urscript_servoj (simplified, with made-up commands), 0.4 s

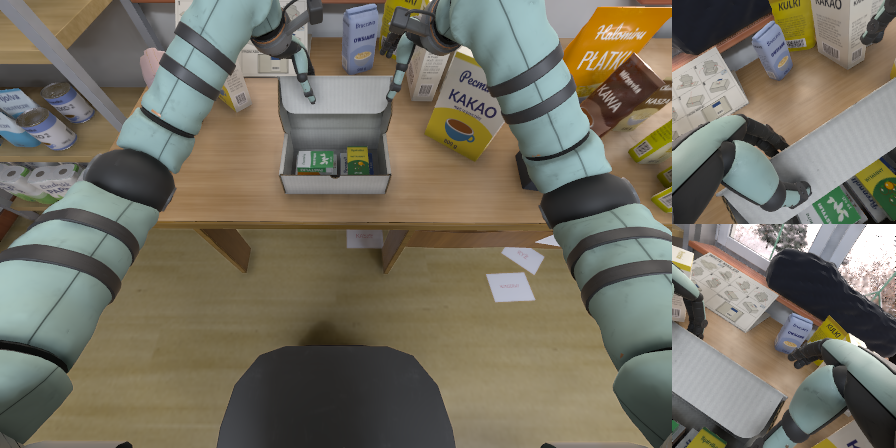R joints 72 35 -23 97 75 -107 86, 639 -90 982, 10 32 -94, 99 0 11, 81, tips 13 -17 99, 17 97 100, 3 96 101. L joints 80 25 -24 75 85 -117 89, 648 50 938, -23 -31 -92, -97 -1 24, 34, tips 15 -18 104, 18 -65 105, 4 -64 104. Torso joints 158. Base. Head 0 48. Camera 193 1 1250, 47 0 -88, 0 -100 0
right: servoj([1.2573, 0.6153, -0.3978, 1.6995, 1.3057, -1.8597, 1.5047])
right: rq_move(0)
right: set_thumb([0.013, -0.017, 0.099])
right: set_index([0.017, 0.097, 0.100])
right: set_middle([0.003, 0.096, 0.101])
left: servoj([1.3918, 0.4317, -0.4147, 1.3020, 1.4872, -2.0387, 1.5485])
left: rq_move(146)
left: set_thumb([0.015, -0.018, 0.104])
left: set_index([0.018, -0.065, 0.105])
left: set_middle([0.004, -0.064, 0.104])
set_torso([0.158])
set_base([0.000, 0.000, 0.0000])
set_head([0.0023, 0.8391])

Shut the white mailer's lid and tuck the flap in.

right: servoj([1.0778, 0.7836, -0.2937, 1.8826, 1.3059, -1.8150, 1.4323])
right: rq_move(18)
right: set_thumb([0.013, -0.005, 0.105])
right: set_index([0.017, 0.079, 0.106])
right: set_middle([0.003, 0.082, 0.105])
left: servoj([1.2305, 0.4592, -0.4322, 1.6195, 1.2781, -1.9638, 1.5811])
left: rq_move(154)
left: set_thumb([0.014, -0.020, 0.104])
set_base([0.000, 0.000, 0.0003])
